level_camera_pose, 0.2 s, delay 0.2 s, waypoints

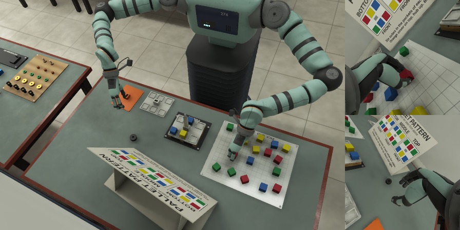R -304 860 662, 15 99 -1, -11 0 -99, 38, tips 13 14 104, 18 65 105, 3 64 105. L 144 986 458, 0 100 0, 53 0 85, 19, tips 13 -24 104, 16 -55 105, 4 -55 105. Base. Camera 1008, -9 83 56, 99 11 0
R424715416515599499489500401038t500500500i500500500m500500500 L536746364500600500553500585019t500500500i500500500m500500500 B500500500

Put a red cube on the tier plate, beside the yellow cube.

Rt499500500 L536746364500600500552500585004t505465483i500525488m500513494 B500501500
